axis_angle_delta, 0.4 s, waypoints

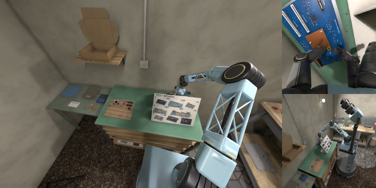R 810 -5 891, 0 0 -100, -94 35 0, 23, tips 0 -24 176, 30 122 159, 0 22 179, -30 124 157. Base. Head 15 48. Camera 17 224 1741, 65 17 -74, 26 -97 0

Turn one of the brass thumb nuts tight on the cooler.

position: -0.1 0.0 -0.5; rotation: 0.02 0.00 1.00 23.3; gripper: 0.0; thumb: 0.0 0.9 0.0; index: 0.0 0.3 -0.3; middle: 0.0 -0.8 0.0
